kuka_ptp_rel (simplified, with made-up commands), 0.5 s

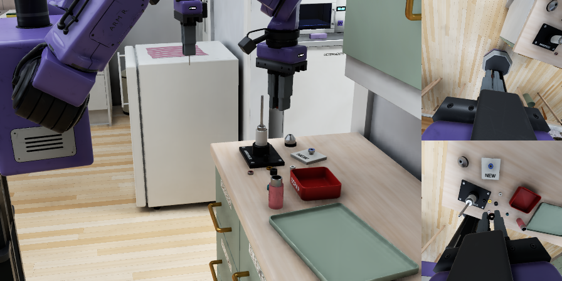R joints 147 13 30 92 -6 -78 28, 520 -137 151, 0 1 -100, 45 -89 0, 14. L joints 152 41 53 114 -15 -101 87, 403 157 216, 0 0 -100, 0 -100 0, 5. Torso joints 776. Base. Camera 90 -1077 467, 26 89 -36, 96 -29 -2

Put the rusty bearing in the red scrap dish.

R: PTP_REL {A1 -8.44, A2 14.35, A3 0.12, A4 1.69, A5 -17.58, A6 2.87, A7 -32.43}
R: GRIP(0.0)
L: PTP_REL {A1 0.05, A2 0.12, A3 -0.03, A4 0.06, A5 -0.01, A6 -0.04, A7 -0.01}
L: GRIP(0.0)
